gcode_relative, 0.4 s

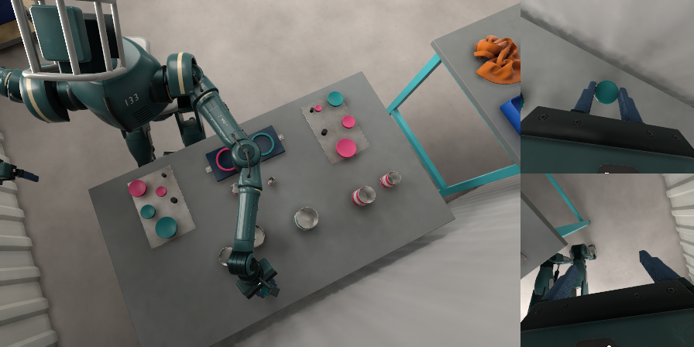R 281 -399 168, 0 0 -100, 0 -100 0, 110. L 705 413 150, 43 31 -85, 58 -82 0, 40. Base. Camera 590 399 1146, -25 3 -97, 9 100 0

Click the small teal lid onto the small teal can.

T2 G91 G1 X0.2 Y-0.8 Z-27.4 A0.0 B0.0 C0.0 S1.1
